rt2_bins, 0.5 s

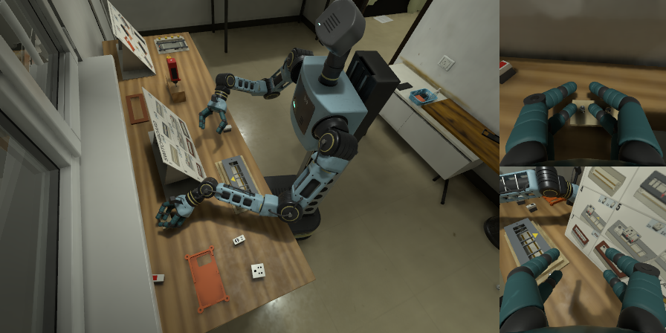R 469 -78 152, 35 76 -55, 91 -42 1, 63, tips 19 -40 131, 19 40 131, -19 40 131, -19 -40 131. L 665 295 45, 80 29 -52, 34 -94 0, 16, tips 19 16 131, 19 -16 131, -19 -16 131, -19 16 131. Base. Camera 462 680 933, -15 -56 -81, -99 13 9

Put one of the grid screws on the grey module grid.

0 128 128 128 128 128 128 109 128 128 128 128 128 128 128 128 128 128 128 128 128 129 127 128 128 128 235 128 125 128 128 131 128 128 132 128 128 124 128 128 128 128
